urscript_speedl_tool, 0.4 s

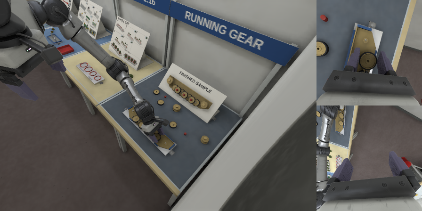R -268 262 295, 6 100 3, -26 5 -97, 94. L 36 739 413, 45 81 -37, -64 0 -77, 46. Base. Camera 799, 4 76 65, 100 -5 0

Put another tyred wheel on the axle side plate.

speedl(in_tool([0.000, 0.000, 0.000, 0.00, 0.00, 0.00]), a=5) # right
rq_move(0) # right
speedl(in_tool([-0.008, 0.001, 0.012, 0.00, 0.00, 0.00]), a=5) # left
rq_move(164) # left
set_base([0.000, 0.000, 0.000])
